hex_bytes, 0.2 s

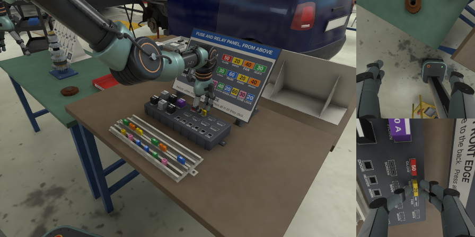R 107 508 761, 7 99 7, 69 -10 71, 17, tips 0 -18 145, 12 16 146, -12 16 147. L -728 358 994, 0 100 0, 96 0 -29, 126, tips 0 75 145, 12 -74 147, -12 -74 147. Base. Camera 1442, 1 59 81, 100 -1 0

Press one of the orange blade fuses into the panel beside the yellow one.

7F877D704800800800DBD800800800800800800800800800800800800800800800000800800800800800800800800800800800800
